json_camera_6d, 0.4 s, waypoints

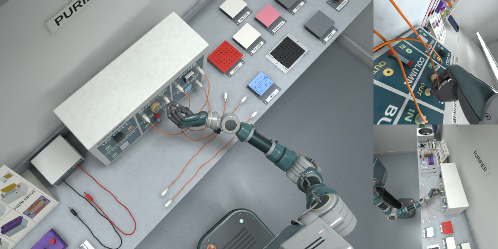R -55 -69 1356, -69 -70 19, -72 64 -27, 0, tips 15 40 125, 21 55 125, 6 52 123, -10 40 66, -22 39 60. Base. Camera 1483, 1 -28 -96
{"arm": {"position": [-0.055, -0.069, 1.356], "rotation": [-0.064, 0.320, 0.945, -0.722, 0.639, -0.266], "gripper": 0.000, "thumb": [0.015, 0.040, 0.125], "index": [0.021, 0.055, 0.125], "middle": [0.006, 0.052, 0.123], "ring": [-0.010, 0.040, 0.066], "little": [-0.022, 0.039, 0.060]}, "base": [0.000, 0.000, 0.000]}

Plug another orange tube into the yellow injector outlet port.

{"arm": {"position": [-0.063, -0.078, 1.360], "rotation": [-0.060, 0.324, 0.944, -0.725, 0.636, -0.265], "gripper": 0.007, "thumb": [0.013, 0.034, 0.123], "index": [0.021, 0.054, 0.126], "middle": [0.000, 0.061, 0.128], "ring": [-0.010, 0.040, 0.066], "little": [-0.021, 0.039, 0.060]}, "base": [0.000, 0.000, 0.000]}
